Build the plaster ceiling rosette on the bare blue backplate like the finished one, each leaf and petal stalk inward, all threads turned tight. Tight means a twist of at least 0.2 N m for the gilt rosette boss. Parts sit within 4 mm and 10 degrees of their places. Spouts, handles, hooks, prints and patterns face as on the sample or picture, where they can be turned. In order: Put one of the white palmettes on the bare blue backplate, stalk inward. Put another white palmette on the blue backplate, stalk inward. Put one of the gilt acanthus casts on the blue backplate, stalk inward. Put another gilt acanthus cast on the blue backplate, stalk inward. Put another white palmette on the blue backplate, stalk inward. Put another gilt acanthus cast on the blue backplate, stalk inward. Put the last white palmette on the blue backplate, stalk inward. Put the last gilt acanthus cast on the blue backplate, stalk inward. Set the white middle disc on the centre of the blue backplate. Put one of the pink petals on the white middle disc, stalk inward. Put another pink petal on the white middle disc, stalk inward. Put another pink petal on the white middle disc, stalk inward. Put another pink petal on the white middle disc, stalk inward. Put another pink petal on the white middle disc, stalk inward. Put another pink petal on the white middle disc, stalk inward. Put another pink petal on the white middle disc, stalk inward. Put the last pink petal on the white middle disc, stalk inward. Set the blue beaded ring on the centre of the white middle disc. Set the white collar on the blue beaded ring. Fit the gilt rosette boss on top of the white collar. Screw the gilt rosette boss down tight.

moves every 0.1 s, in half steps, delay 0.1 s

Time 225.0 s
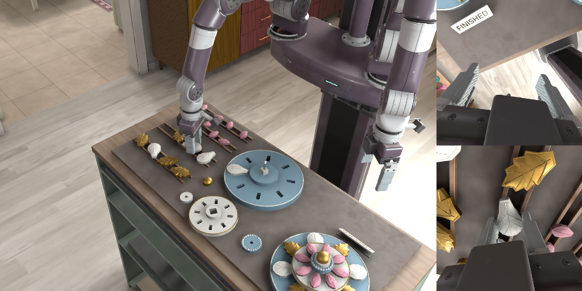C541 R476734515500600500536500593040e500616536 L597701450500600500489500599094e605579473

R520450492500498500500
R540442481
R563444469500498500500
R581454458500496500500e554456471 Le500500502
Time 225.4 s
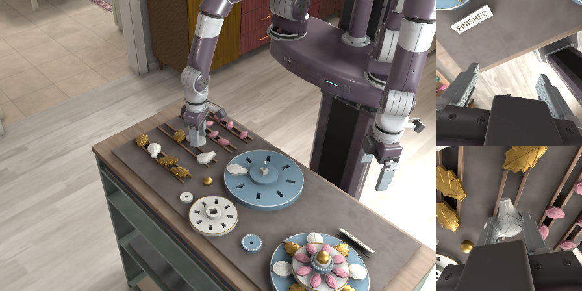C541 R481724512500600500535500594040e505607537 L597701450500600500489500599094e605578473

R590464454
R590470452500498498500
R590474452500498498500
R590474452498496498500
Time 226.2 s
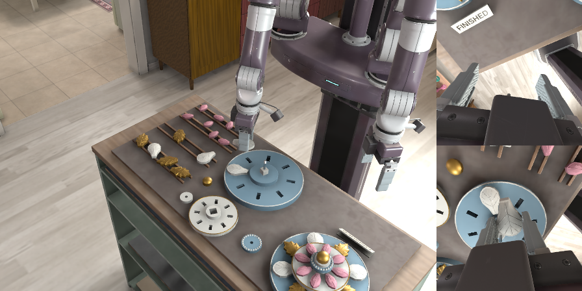C541 R519712491499600501531500595040e531596526 L597701450500600500489500599094e605579474

R593494450498498498500
R592506452498496498500
R586524455498496498500
R579542460
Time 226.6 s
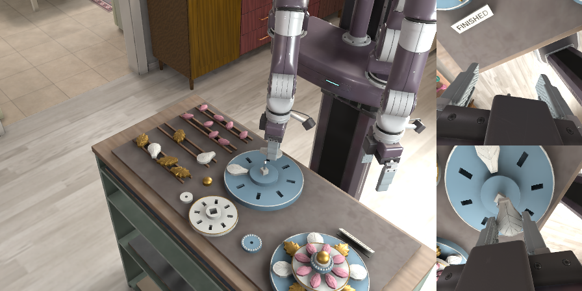C541 R539712481499600501529500596040e543597521 L597701450500600500489500599094e605579473

R563554467498498500500
R545554478498496500500
R527542489
R513528496
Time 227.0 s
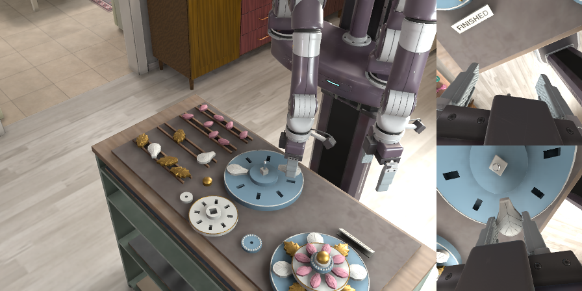C541 R551722474499600501527500596040e552607514 L597701450500600500489500599094e605579474

R504516501
hold
hold
hold
R504508503
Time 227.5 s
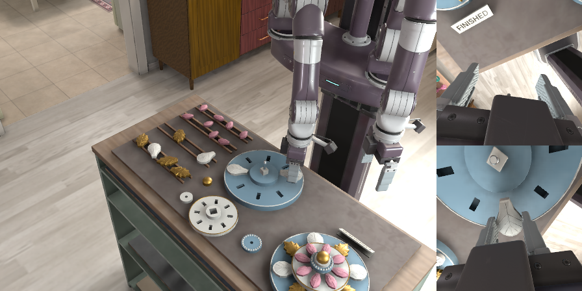C541 R551725474500600500527500596040e553611513 L597701450500600500489500599094e605579474

R504518503
R504520503
R502516502
R500514502
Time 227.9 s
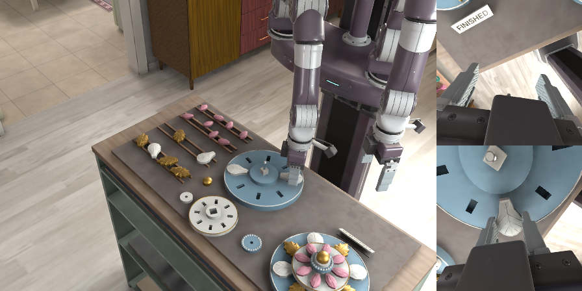C541 R552729474500600500527500596040e553613512 L597701450500600500489500599094e605579474

R500512502
R500514502
R500516502
R500514502
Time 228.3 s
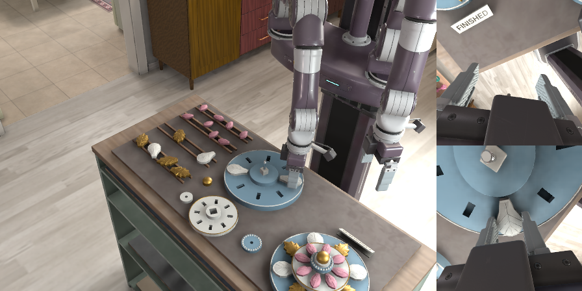C541 R552732474500600500527500596040e553616511 L597701450500600500489500599094e605579474

hold
hold
hold
R502514502
hold
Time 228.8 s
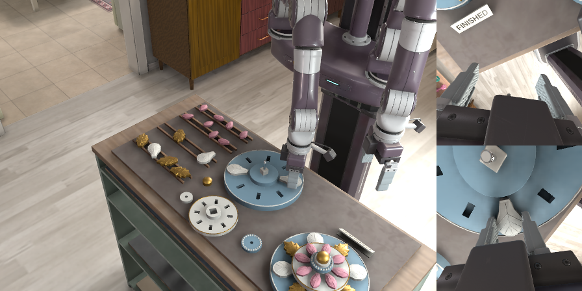C541 R552732474500600500527500596040e553616511 L597701450500600500489500599094e605579473

R502516502
hold
R500506502
R500500502
R502498502
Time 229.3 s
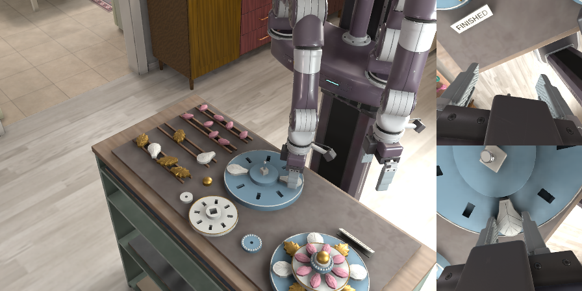C541 R552732474500600500527500596040e553616511 L597701450500600500489500599094e605579473

hold
hold
R500500502
R500504502
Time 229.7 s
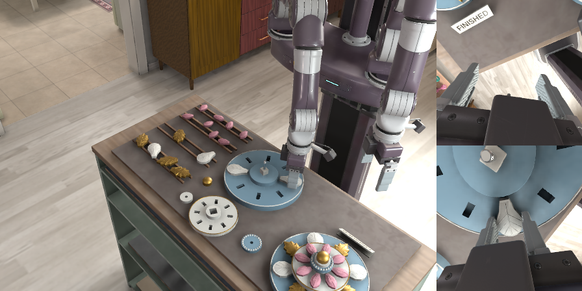C541 R552732474500600500527500596040e553616511 L597701450500600500489500599094e605579474

R500502502
R500500502500500500510
R500500502500500500509
hold
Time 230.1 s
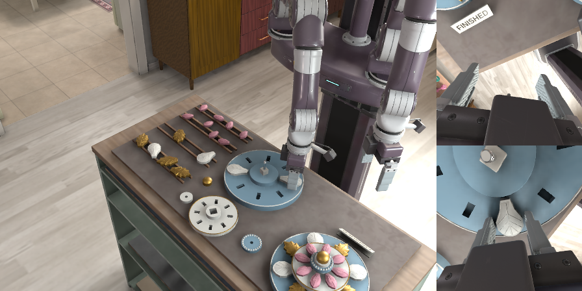C541 R552732474500600500527500596050e553616511 L597701450500600500489500599094e605579473

R502498502
R502494502
R502482502
R497466504
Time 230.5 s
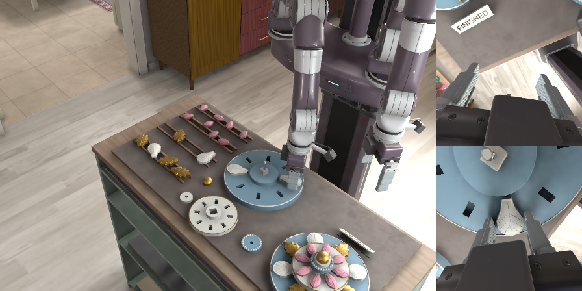C541 R552732473500600500527500596049e553616511 L597701450500600500489500599094e605579474

R485444505500502500500
R470428507500504500508
R447426510
R426436513500504500500
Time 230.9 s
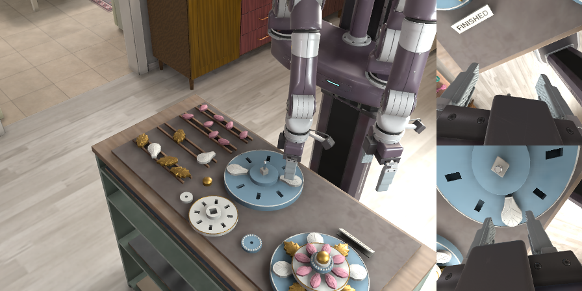C541 R548720474500600499528501596057e551607514 L597701450500600500489500599094e605579474

R410456516
R401474516502504500500
R397490515502504500500
R397502517500504500500
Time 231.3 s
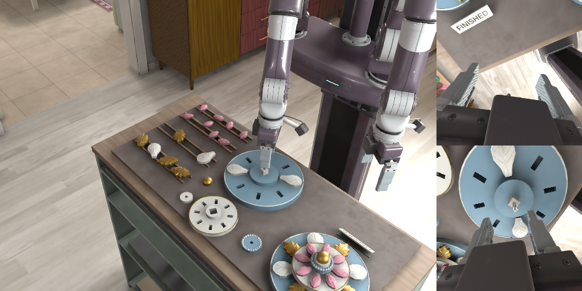C541 R529711477500600500531500595057e540600519 L597701450500600500489500599094e605579474

R399510518500504500500
R397514517500504502500
R399518518500504502500
R397520517500504502500
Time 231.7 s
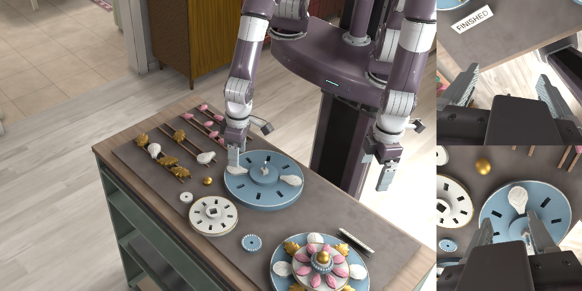C541 R507714480500600500533500594057e527603521 L597701450500600500489500599094e605579474

R397520515500504502500
R397520517500504500500
R399522516500504500500
R403526517500504502500
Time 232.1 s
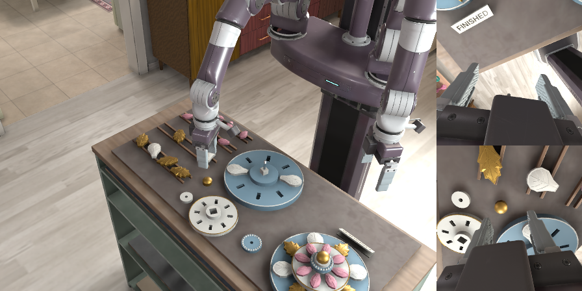C541 R485718483501600500536499593057e514611524 L597701450500600500489500599094e605579474

R416526515
R433526512500502502500
R458524508
R477520506500502502500
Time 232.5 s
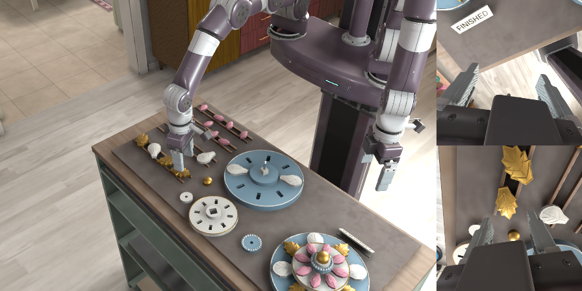C541 R469724486501600501537499593057e505621526 L597701450500600500489500599094e605579474

R491510502
hold
hold
R502514502
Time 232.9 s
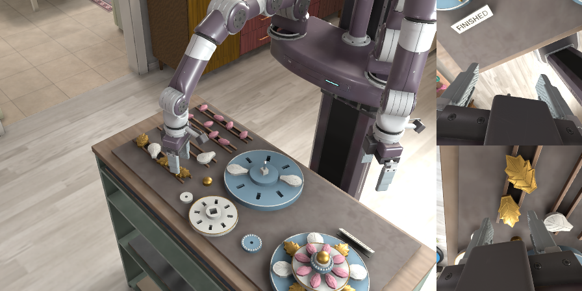C541 R467726486500600501538499592057e503625526 L597701450500600500489500599094e605579474

R502528500
R502536500
R502532502
R502524502
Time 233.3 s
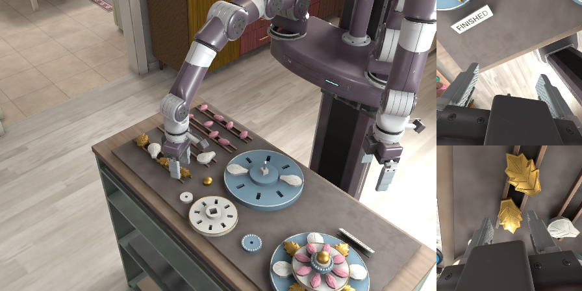C541 R467732486500600501538499592057e503629526 L597701450500600500489500599094e605579474

R502514502
R500506502
hold
hold
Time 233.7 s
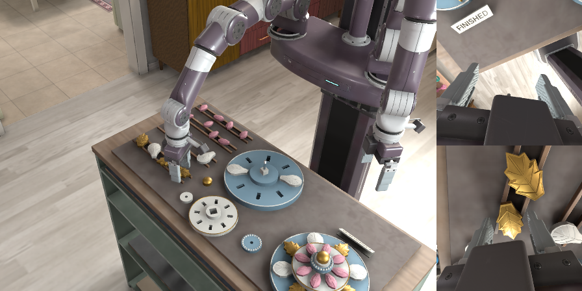C541 R467735486500600501538499592057e502633525 L597701450500600500489500599094e605579474

R502498502498500500496
hold
R502498502500500500496
hold
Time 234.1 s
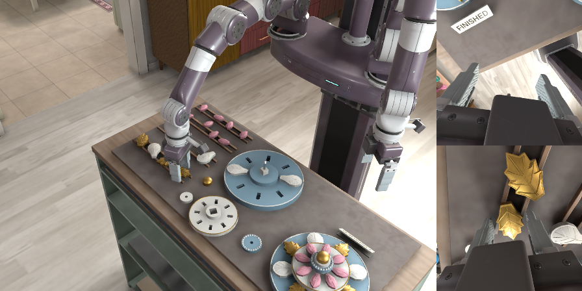C541 R467735486500600500538500592049e502632526 L597701450500600500489500599094e605579474

R500498502500500500496
hold
R502498502500500500496
hold
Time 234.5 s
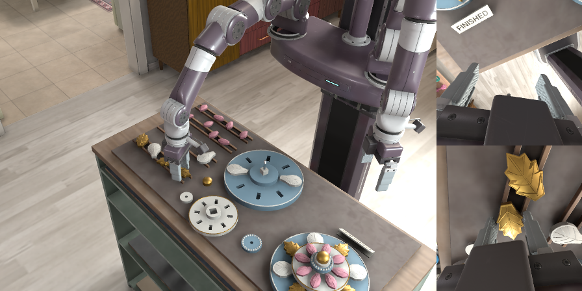C541 R467735486500600500538500592041e502633525 L597701450500600500489500599094e605579474

R502498502500500500496
hold
R500494502500500500496
R500480502500500500505
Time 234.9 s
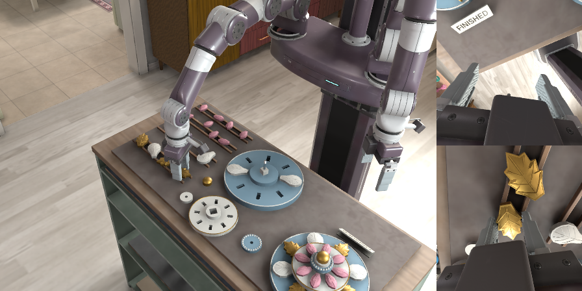C541 R467735486500600500538500592040e502633525 L597701450500600500489500599094e605579474

R506462503500498500500
R528446503500490500500
R556438504500480500500
R582442507500472500500
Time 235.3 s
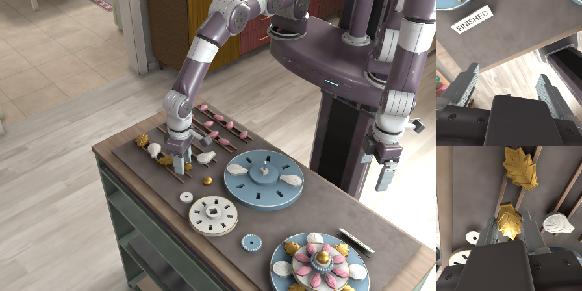C541 R471726486500600500533500594040e504625526 L597701450500600500489500599094e605579474

R600454509500470498500
R608464508500468498500
R610470508500468498500
R610472508502468498500
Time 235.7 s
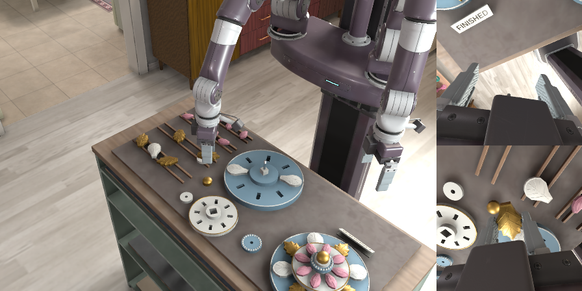C541 R492718487499600499512501599040e515609525 L597701450500600500489500599094e605579474

R612472511502468498500
R612474511500468498500
R612476509500468498500
R612482509500468498500
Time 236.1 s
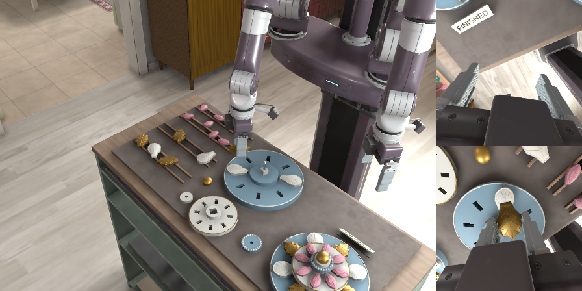C541 R515712488499600500489500599040e529599525 L597701450500600500489500599094e605579473

R612492509500468498500
R606516510500468498500
R598540508500468498500e554518471 Le500500502
R578556506500472498500
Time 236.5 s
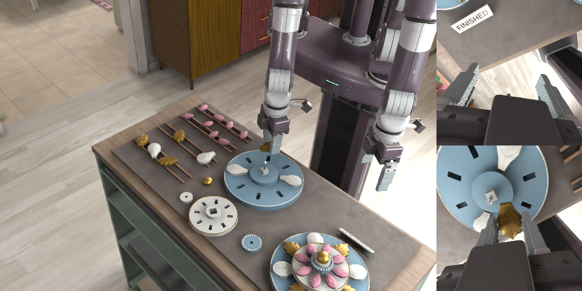C541 R538713489499600500466500594040e543595524 L597701450500600500489500599094e605579473

R558558505500476498500
R535548507498482498500
R517532505498490498500
R505516505
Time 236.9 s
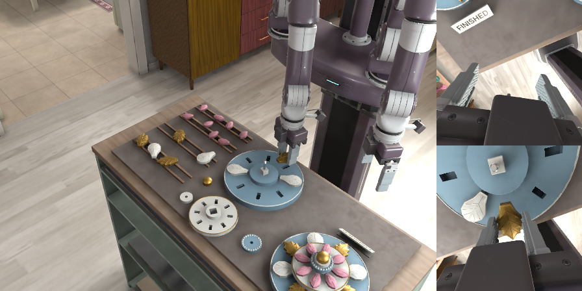C541 R549724490500600500452500588040e550602518 L597701450500600500489500599094e605579474

R502504502500498500500
hold
hold
R500510502
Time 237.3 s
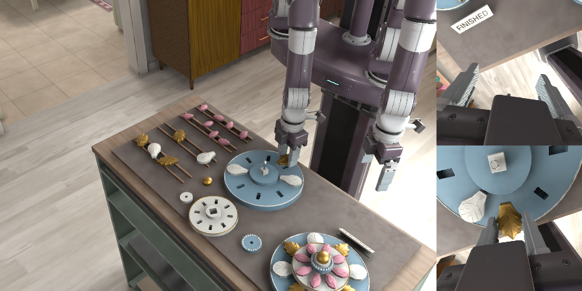C541 R549725490500600500451500587040e550604517 L597701450500600500489500599094e605579474

R499520504500498500500
R499520504
R500516502
R500514502
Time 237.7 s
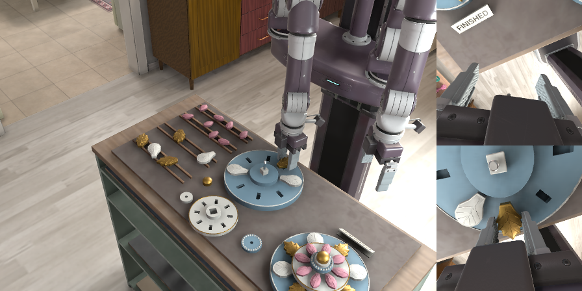C541 R549729490500600501450499587040e550607516 L597701450500600500489500599094e605579474

R500512502
R500514502
R500518502
R502512502
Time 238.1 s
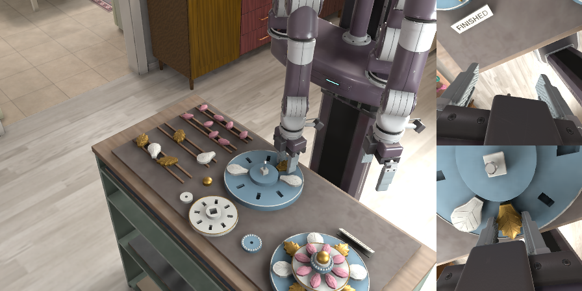C541 R549733490500600501450499587040e550610515 L597701450500600500489500599094e605579474

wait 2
R502510502
R502512502
R502514502
R502512502
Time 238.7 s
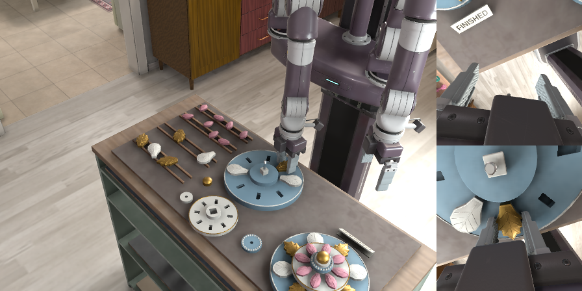C541 R549733490500600500450499587040e550611514 L597701450500600500489500599094e605579474

R502506502
R502500502
R502498502
hold
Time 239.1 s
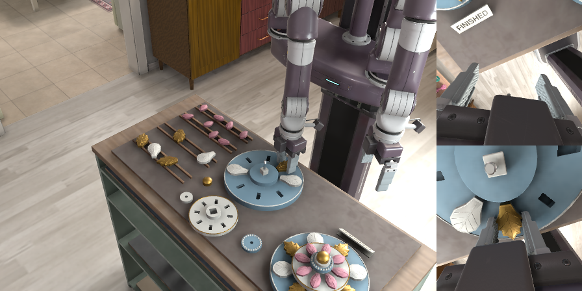C541 R549733490500600500450500587040e550610514 L597701450500600500489500599094e605579474

hold
R502502502
R502504502
R502502502
R502500502500500500510
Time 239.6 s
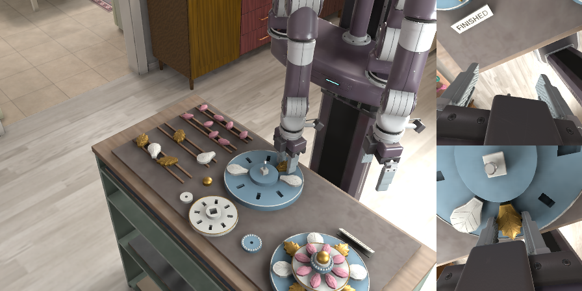C541 R549733490500600500450500587040e550610514 L597701450500600500489500599094e605579474

R502500502500500500509
hold
hold
R499496504
R499482504
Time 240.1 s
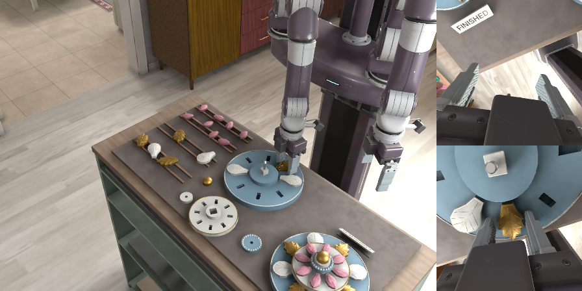C541 R549733489500600500450499587049e550610514 L597701450500600500489500599094e605579474

R496464501
R479442504500504500500
R458428506500508500508
R433432510500510500500
